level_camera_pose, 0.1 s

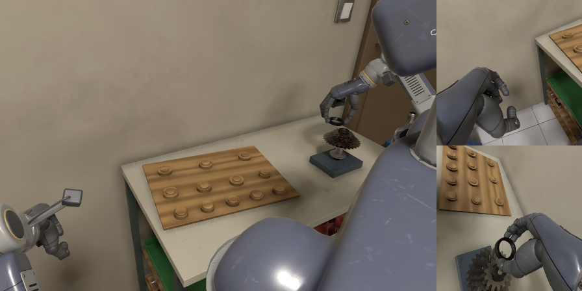R 387 424 908, -2 100 1, -97 -2 25, 40, tips 15 20 124, 24 74 125, 6 74 125, -10 43 56, -22 42 51. L -285 492 446, 21 94 26, 54 11 -84, 11, tips 17 -28 107, 18 -65 108, 6 -44 74, -10 -40 66, -21 -39 60. Base. Camera 1405, 2 51 86, 100 -4 0
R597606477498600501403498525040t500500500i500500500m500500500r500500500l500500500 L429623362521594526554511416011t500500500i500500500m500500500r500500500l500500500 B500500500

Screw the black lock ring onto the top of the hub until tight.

R604607480499600502402498519025t501517497i499492499m500491498
